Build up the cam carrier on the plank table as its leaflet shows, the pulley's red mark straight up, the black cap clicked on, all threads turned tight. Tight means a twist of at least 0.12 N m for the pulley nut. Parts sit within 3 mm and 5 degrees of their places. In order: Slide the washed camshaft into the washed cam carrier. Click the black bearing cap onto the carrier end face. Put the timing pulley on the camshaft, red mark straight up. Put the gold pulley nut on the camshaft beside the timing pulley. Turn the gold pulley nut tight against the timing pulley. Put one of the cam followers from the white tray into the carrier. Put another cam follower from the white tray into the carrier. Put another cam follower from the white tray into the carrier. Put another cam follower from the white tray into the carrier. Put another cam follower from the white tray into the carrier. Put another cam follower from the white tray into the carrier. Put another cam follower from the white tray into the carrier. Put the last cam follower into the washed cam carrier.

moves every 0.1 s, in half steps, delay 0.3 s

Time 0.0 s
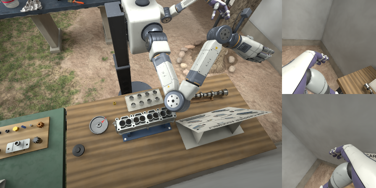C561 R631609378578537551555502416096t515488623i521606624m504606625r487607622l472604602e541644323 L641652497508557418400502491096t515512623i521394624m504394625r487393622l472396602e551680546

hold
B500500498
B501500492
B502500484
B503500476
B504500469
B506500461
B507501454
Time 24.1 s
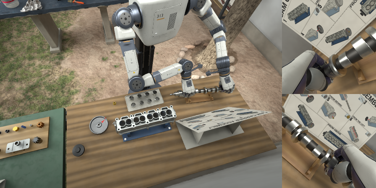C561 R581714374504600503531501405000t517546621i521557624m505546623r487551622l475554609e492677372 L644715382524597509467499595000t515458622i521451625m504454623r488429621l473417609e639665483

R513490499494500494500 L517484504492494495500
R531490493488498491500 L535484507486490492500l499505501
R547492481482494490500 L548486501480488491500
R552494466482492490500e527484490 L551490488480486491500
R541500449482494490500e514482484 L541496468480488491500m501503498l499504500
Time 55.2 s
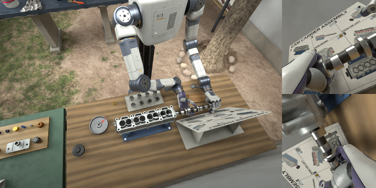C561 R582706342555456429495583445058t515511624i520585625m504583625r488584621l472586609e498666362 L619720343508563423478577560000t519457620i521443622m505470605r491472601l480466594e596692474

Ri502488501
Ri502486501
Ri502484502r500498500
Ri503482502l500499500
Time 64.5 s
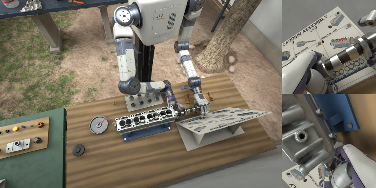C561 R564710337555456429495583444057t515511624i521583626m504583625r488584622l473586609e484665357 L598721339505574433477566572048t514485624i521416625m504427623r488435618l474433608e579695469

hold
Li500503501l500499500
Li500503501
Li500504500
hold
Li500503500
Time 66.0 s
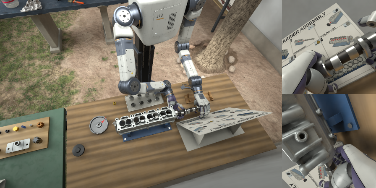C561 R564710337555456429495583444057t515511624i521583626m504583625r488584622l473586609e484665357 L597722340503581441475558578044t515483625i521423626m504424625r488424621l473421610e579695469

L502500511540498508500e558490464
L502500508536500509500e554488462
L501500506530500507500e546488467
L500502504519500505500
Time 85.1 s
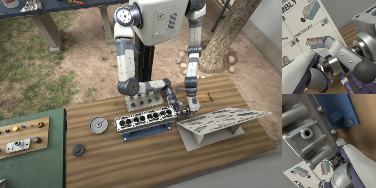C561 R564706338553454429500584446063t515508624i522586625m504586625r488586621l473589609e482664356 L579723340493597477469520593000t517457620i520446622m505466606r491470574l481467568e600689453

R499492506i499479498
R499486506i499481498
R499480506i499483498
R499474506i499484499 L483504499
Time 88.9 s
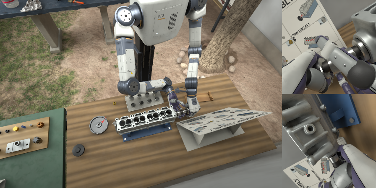C561 R565705338554456429497584446070t515507624i521599623m504586625r488587621l473589609e482664356 L579724339492598479470517594000t517457619i520447622m505465606r491470574l481467568e599689452

hold
L472528501
hold
hold
L477530500
Ri501460500
L478532499
L480532498
L480534498
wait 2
L481534500
R497468499 L482534502
R496466500 L485536502
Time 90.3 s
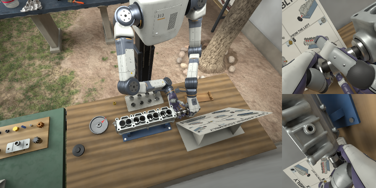C561 R565705339554455429498584446070t515507624i522600623m504586625r488587621l473589609e482664356 L579724339492597479470518594000t517458619i520447622m505465606r491470574l481467568e599689451

L486536504
Ri501458499 L487536506
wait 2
L486538504
Rr500498500
L487540506
Rm499500500 L487542506
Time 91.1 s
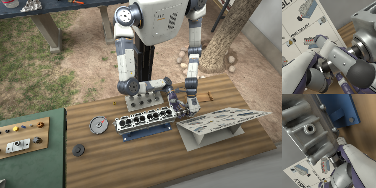C561 R565704339554455429498584446070t515507624i522600622m504587625r487588621l473589609e482664356 L579724339493598479470518594000t517458619i520447622m505465606r491470574l481467568e599689452

Ri500458500
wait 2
Rm501500500
R498468501
Rr500497500 L485542507
Ri502459501
hold
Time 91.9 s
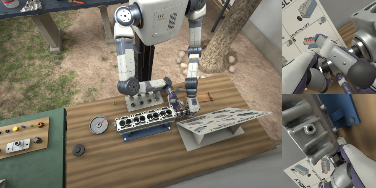C561 R565704338554455429498584446071t515507624i521600622m503587625r487587621l473589609e482664356 L579725339493598480470517594000t517458619i520447622m505465606r491470574l481467568e599689452

L485544507
hold
Rm501499500
hold
Ri502457500
hold
Rm500499500
Ri502457500 L485542507
L485540509
Rr501497500 L485538509
Rm500499500 L483538510
hold
Rm500499500r500497500
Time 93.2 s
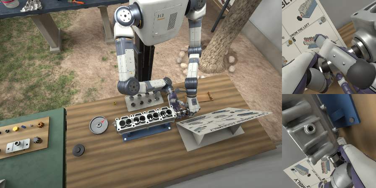C561 R565704339554455429498584446071t515507624i522601622m504587625r487587622l473589609e482664356 L579725339493598480470517594000t517458619i520447622m505465606r491470574l481467568e599689452

hold
hold
L487536510
R497466499 L490538511
Ri502458500 L493538511
Rr499497500 L496538512
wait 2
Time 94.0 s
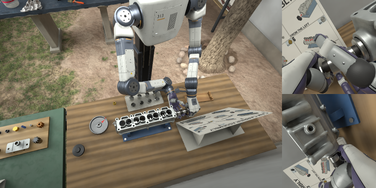C561 R565704339554456428498584446071t515507624i522600622m504586625r488587622l473589609e482664356 L579725339493598480470517594000t517457619i520447622m505465606r491470574l481467568e599689452

L496540512
R497466499 L497542511
hold
L497544511
Rr501497500
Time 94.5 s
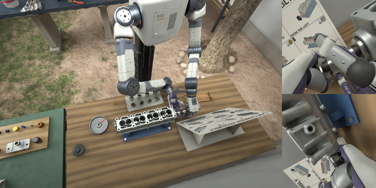C561 R565704339554456428498584446071t515507624i522600622m504586625r487587622l473589609e482664356 L579725340494598480470517594000t517457619i520447622m505465606r491470574l481467568e600689452

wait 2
L493542511
Rr500496500 L489542509
L484540508
L481540507
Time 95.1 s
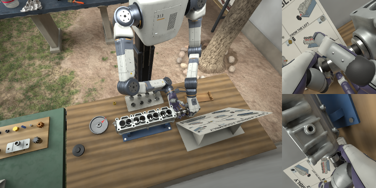C561 R565704339554456428498584446071t515507624i522600622m504586625r488587622l473589609e482664356 L579725340494598480470517594000t517457619i520447622m505465606r491470574l481467568e599689452

Rm501500500 L481538507
L478538506
hold
hold
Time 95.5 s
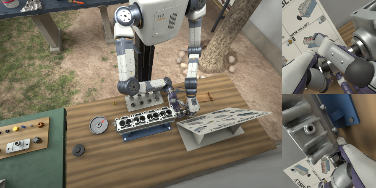C561 R565704339554456428498584446070t515507624i522600622m504586625r488587622l473589609e482664356 L579725339493598480470517594000t517457619i520447622m505465606r491470574l481467568e599689452

Ri499458500m499500500
hold
Ri498458500
R503470501 L489538509
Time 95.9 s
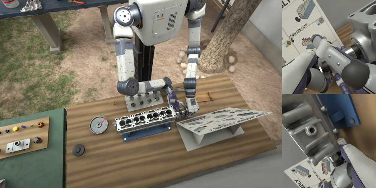C561 R564704338553456428497584446071t515507624i525600622m505586625r488587622l473589609e482664356 L577725339493598480470518594000t517457619i520447622m505465606r491470574l481467568e598689451

R502478499 L486534508
R501486497 L484530508
R501492494i498459500r500498499 L481524507
R501496494e509492495 L481522507
R500498496r500502500 L481518507
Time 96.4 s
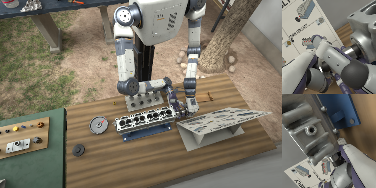C561 R564705338553456428497584446070t515507624i524600622m504586625r488586622l473589609e482664356 L577725339493598480470517594000t517457619i520447622m505465606r491470574l481467568e598689451

R501502497i498471498r500503501 L483514506
R499506498 L483508506
R499508498i498479498 L484504505
R497512499i499484498 L486500504
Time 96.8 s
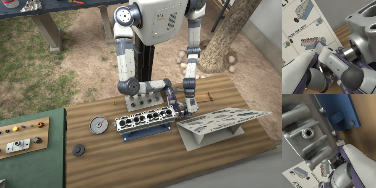C561 R564707337554456428496584445063t515507624i523585625m504586625r488584621l473589609e483664356 L576725339493598481470516594000t517457619i520447622m505465606r491470574l481467568e597689450

R498510501i499490498 L489498505
Ri500498499
Ri500504500
Ri500509501l499501500
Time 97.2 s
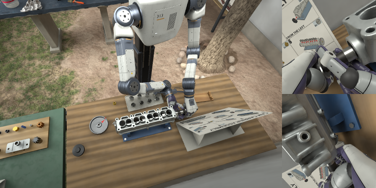C561 R564710336554456429495583445055t515508624i521569625m504586625r488587622l473589609e483665357 L575724339493598483470514594000t517457620i520446622m505465606r491470574l481467568e596689450

Ri500511501
Ri500513501l499500500
Ri500511500l500499500
Ri500508500
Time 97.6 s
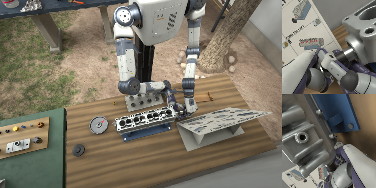C561 R564710336555456429495583444055t515508624i521570625m504586625r488587622l473589609e483665357 L575724339494598483470514594000t517457620i520446622m505465607r491470574l481467568e596689449

R497506507504502502500
R493516516513506506500
R485522533520508509500
R474520546523510511500
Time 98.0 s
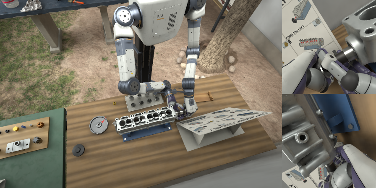C561 R564710336555456429494583445063t515508624i521585625m504586625r488587622l473588609e483665357 L575724339494598484470514594000t517457620i520446622m505465607r491470574l481467568e596689449

R459506556521508515500
R445484560515508517500e472498496
R432462558507504519500
R427446557501502521500
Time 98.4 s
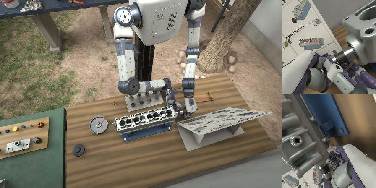C561 R562714341554467422487588454063t515508624i521586625m504586625r488587622l472589609e482667359 L575724339494598484470514594000t517457620i520446622m505465607r491470574l481467568e596689449

R425440553496502521500e452496494
R423436554496502521500e437512513
R425438550495500519500e425522527
R430440547495500519500e425524534
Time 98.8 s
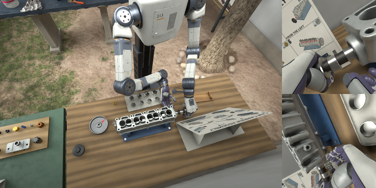C561 R550710352554480418475589462063t515507624i521586625m504586625r488587622l472589609e476666357 L575724339494598484470514594000t517457620i520446622m505465607r491470574l481467568e596689449

R441452538495500515500e441520534
R457464529495502510500e453520534
R473478517496502505500e466514525
R486490508e483510515
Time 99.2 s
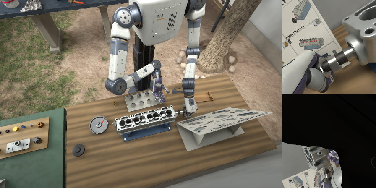C561 R537698361557487419463584461063t515507624i521586625m504586625r488587622l472589609e463668361 L575724339494598484470514594000t517457620i520446622m505465607r491470574l481467568e596689449

R495496503498500501500
hold
hold
hold
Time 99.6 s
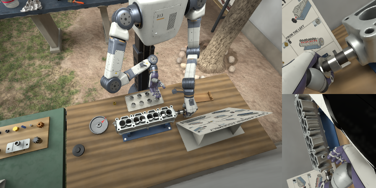C561 R531693365557489419458581460063t515507624i521586625m504586625r488587622l472589609e456671366 L575724339494598484470514594000t517457620i520446622m505465607r491470574l481467568e596689449

hold
R499500503
hold
R499500503
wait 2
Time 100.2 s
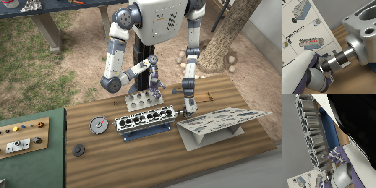C561 R531693366557489419458581459063t515507624i521586625m504586625r488587622l472589609e456671366 L575724339494598484470514594000t517457620i520446622m505465607r491470574l481467568e596690449

hold
L496498505 B500500499
L499498506499500498500e508498502 B500501497
L502498508499498498500 B500501495
L506498510 B500501493
L510498513502498499500 B500501491
L513498513502496499500 B500501489
L514498515502496499500 B500501487
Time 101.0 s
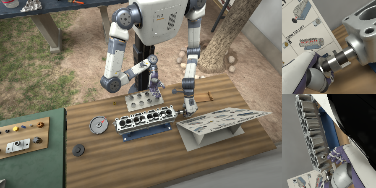C561 R531693366556489418457581459063t515507624i521586625m504586625r488587622l472589609e456672366 L575724339494598483469514594000t517457620i520446622m505465607r491470574l481467568e597689449

L517498516499496498500 B500501486
L518498517499494498500 B501502484
L520498518499494498500 B501502483
L523498519502494499500 B500502481
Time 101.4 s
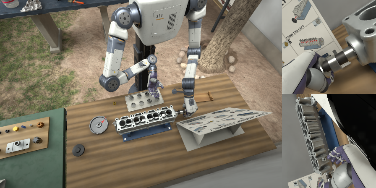C561 R528693365554489417456581461063t515507624i521586625m504586625r488587622l472589609e453672369 L575724339494598484469514594000t517457620i520446622m505465607r491470574l481467568e598689449

L527498521502492499500 B500502480
L528498523502492499500 B500502479
L528498523499492498500 B500502478
L531498523499492498500 B500502477
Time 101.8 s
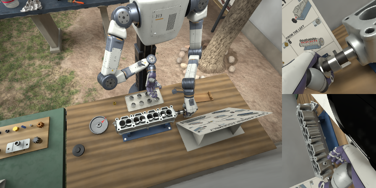C561 R524693365550489414454581463063t515507624i521586625m504586625r488587622l472589609e449672372 L575724339494598483470514594000t517457620i520446622m505465607r491470574l481467568e600690448

L532498525501490497500 B501503477
L532498525502490499500 B500503476
L534498524501490497500 B500503475
L536498527499490498500e520498525 B500503474
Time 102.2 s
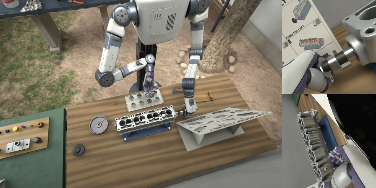C561 R519693365544489411452581466063t515507624i521586625m504586625r488587622l472589609e445672377 L575724339493598483470514594000t517457620i520446622m505465607r491470574l481467568e602690447

L535498526499490498500 B500503474
L536498525502490499500 B500502475
L537498526502490499500 B500502475
L536498525502490499500 B500503475
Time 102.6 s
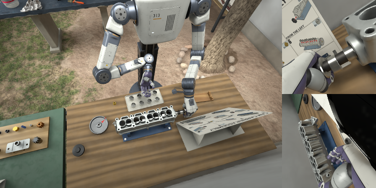C561 R513693366538489408450581469063t515507624i521586625m504586625r488587622l472589609e440672383 L575724339494598483470514594000t517457620i520446622m505465607r491470574l481467568e605690446

L535498526499490498500 B500503475
L536498525499490498500 B500503475
L535498523501490497500 B500502476
L534498524502492499500 B499502477
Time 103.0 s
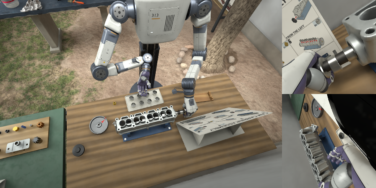C561 R507693367531489406448581473063t515507624i521586625m504586625r488587622l472589609e435672389 L575724339494598484469514594000t517457620i520446622m505465607r491470574l481467568e608690445

L532498522502492499500 B499502478
L531498523499492498500 B500503478
L529498520499492498500 B500502480
L528498518501492497500 B499502481
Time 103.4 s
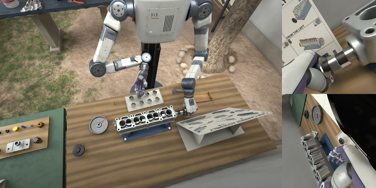C561 R501693369524489404446581477063t515507624i521586625m504586625r488587622l472589609e431672396 L575724339494598484469514594000t517457620i520446622m505465607r491470574l481467568e610689444

L526498519501494497500 B500502482
L523498519502494499500e517492516 B500502483
L521498515500494500500e518492515 B499501485
L518498515e513494513 B499501487
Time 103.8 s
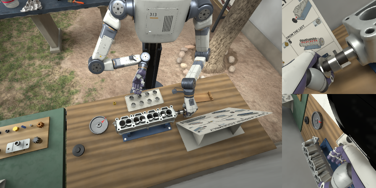C561 R497693371519489402445581480063t515507624i521586625m504586625r488587622l472589609e428672402 L575724339494598483469514594000t517457620i520446622m505465607r491470574l481467568e612689443

L516498514499496498500e510498513 B500501489
L513498513501496497500 B500501490
L512500512 B500501492
L508500509 B500501494
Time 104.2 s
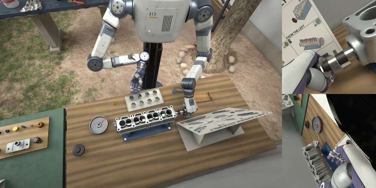C561 R493693372514489402444581483063t515507624i521586625m504586625r488587622l472589609e426671406 L575724339493598483469514594000t517457620i520446622m505465607r491470574l481467568e615688441

L504500507500500500500 B500500496
L501498506
hold
hold
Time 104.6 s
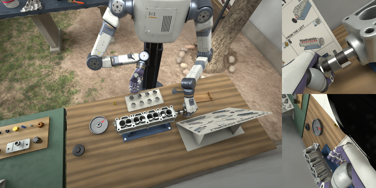C561 R491693373512489401443581484063t515507624i521586625m504586625r488587622l472589609e425672408 L575724339494598484470514594000t517457620i520446622m505465607r491470574l481467568e616687441

L499498506
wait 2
R490506492503508489500t500512500i500489500m500489500r500490500l500489500e492504517 L498496501500500500500
R480510479507516477500t500513500i500488500m500488500r500489500l500488500e481510538 L500492500
R466516464511528460500t500512500i500488500m500489500r500488499l500489500e473514559 L500490500
R456516454513536448500t501508499i500496499m500498499l500496500e472506550 L500486500
